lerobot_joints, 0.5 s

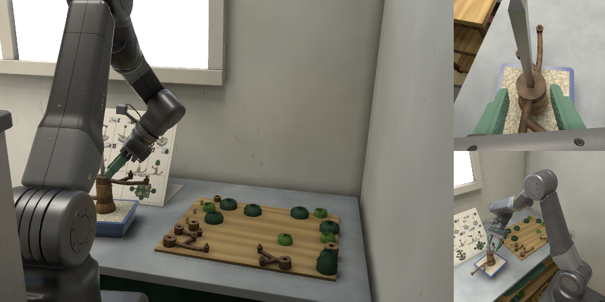R joints 5 41 80 43 76 58, 536 59 166, -11 67 -73, 99 16 0, 47. Torso joints 465. Base. Camera -518 -308 555, 95 5 -29, 6 -100 2
{"j1.pos": 4.9, "j2.pos": 41.5, "j3.pos": 80.2, "j4.pos": 42.8, "j5.pos": 75.8, "j6.pos": 58.4, "grip.pos": 42, "t1.pos": 464.8, "forward.pos": 0.0, "left.pos": 0.0, "turn_left.pos": 0.0}

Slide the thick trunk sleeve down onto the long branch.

{"j1.pos": 14.7, "j2.pos": 43.1, "j3.pos": 73.2, "j4.pos": 32.9, "j5.pos": 92.3, "j6.pos": 45.7, "grip.pos": 45, "t1.pos": 464.8, "forward.pos": -0.1, "left.pos": 0.0, "turn_left.pos": 0.0}
